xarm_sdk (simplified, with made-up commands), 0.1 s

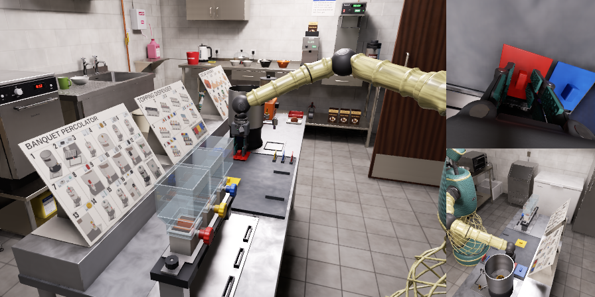R 846 -529 41, 0 0 -100, 100 -8 0, 34. Base. Camera 642 829 614, 19 -91 -38, -98 -21 0
arm.set_servo_cartesian([846.0, -529.2, 41.5, 179.8, -0.2, 85.2])
arm.set_gripper_position(256)
base.move(0.0, 0.0, 0.0)

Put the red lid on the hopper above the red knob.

arm.set_servo_cartesian([846.7, -528.6, 41.7, 179.7, -0.2, 85.2])
arm.set_gripper_position(51)
